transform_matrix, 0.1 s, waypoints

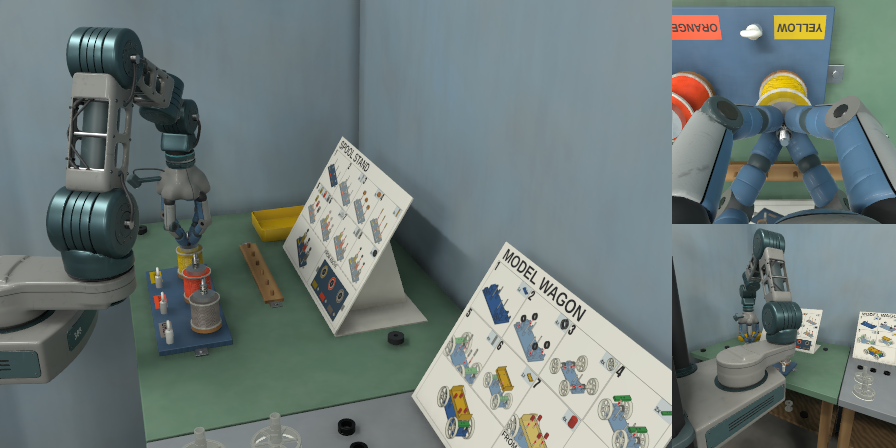R 314 327 909, 0 1 -100, 50 87 1, 11, tips 0 -15 157, 14 0 157, 0 15 157, -14 0 157. Base. Camera 579 -1131 1544, 3 92 -39, 100 -4 0
matrix: -0.867 0.498 0.004 0.314 0.498 0.867 0.012 0.327 0.003 0.013 -1.000 0.909; gripper: 0.011; thumb: 0.000 -0.015 0.157; index: 0.014 0.000 0.157; middle: 0.000 0.015 0.157; ring: -0.014 0.000 0.157
base: 0.000 0.000 0.000

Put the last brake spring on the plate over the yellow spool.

matrix: -0.870 0.493 0.002 0.314 0.493 0.870 0.002 0.328 -0.001 0.003 -1.000 0.906; gripper: 0.000; thumb: 0.000 -0.011 0.156; index: 0.008 -0.001 0.154; middle: 0.000 0.010 0.155; ring: -0.008 -0.001 0.154
base: 0.000 0.000 0.001
